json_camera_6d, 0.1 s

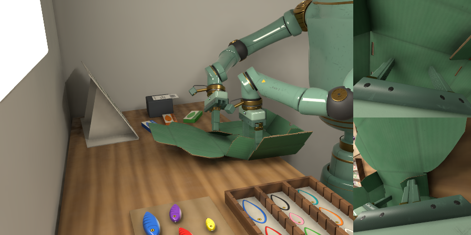R 137 37 1322, -4 95 -30, -30 28 91, 0. L 252 84 1250, 7 96 28, -22 -26 94, 89. Base. Camera 466, -7 -96 -28
{"right": {"position": [0.137, 0.037, 1.322], "rotation": [-0.954, -0.127, -0.272, -0.298, 0.277, 0.913], "gripper": 0.000}, "left": {"position": [0.252, 0.084, 1.250], "rotation": [-0.973, 0.128, -0.192, -0.220, -0.261, 0.940], "gripper": 0.089}, "base": [0.000, 0.000, 0.000]}

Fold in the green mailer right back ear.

{"right": {"position": [0.142, 0.014, 1.339], "rotation": [-0.954, -0.126, -0.272, -0.297, 0.277, 0.914], "gripper": 0.000}, "left": {"position": [0.252, 0.091, 1.250], "rotation": [-0.972, 0.132, -0.195, -0.224, -0.261, 0.939], "gripper": 0.090}, "base": [0.000, 0.000, 0.000]}
